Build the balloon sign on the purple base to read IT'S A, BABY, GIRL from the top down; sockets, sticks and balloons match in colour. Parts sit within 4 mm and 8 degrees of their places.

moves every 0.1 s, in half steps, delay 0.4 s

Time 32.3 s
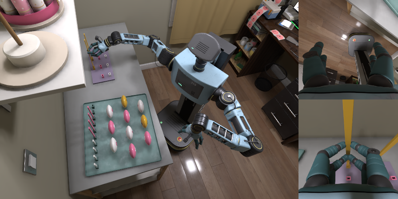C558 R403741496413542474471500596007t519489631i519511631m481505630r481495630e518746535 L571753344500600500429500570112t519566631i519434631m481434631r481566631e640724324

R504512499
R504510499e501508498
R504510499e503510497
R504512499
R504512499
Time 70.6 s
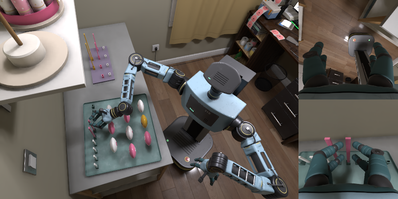C558 R427750364412543480478500598019t519482631i519517630m481517630r481483630e488712449 L584753297500600500430500571112t519566631i519434631m481434631r481566631e653725277

Rt500505500i500496500m500495500
Rt500504500i500495500m500495500r500505500
Rt500505500m500494500r500505500
Rt501500500i500501500r500505500
Rt500499500i500501500m500495500r500505500
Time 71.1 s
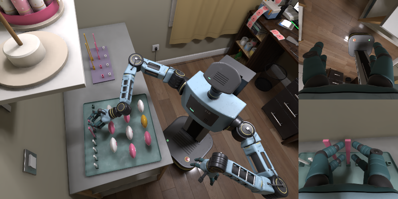C558 R426750364412543480478500598014t519485631i519515631m481515631r481485631e488712449 L584753297500600500430500571112t519566631i519434631m481434631r481566631e653725277

Rm500495500r500505500
Rt500503499i500495499m500497499r500503499
Rt500508497i500488496m500491495r500508496
Rt500513495i500482492m500485491r500515492
Rt500513495i500482492m500483491r500516491
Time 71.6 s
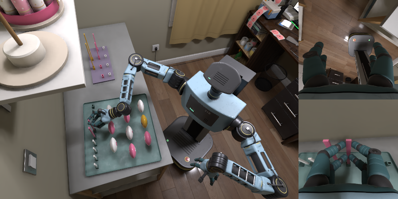C558 R426750364412543480478500598011t519487631i519515632m481508631r481492631e488712449 L584753297500600500430500571112t519566631i519434631m481434631r481566631e653725277

hold
hold
Rt500511495i500482491
hold
R500500502
hold
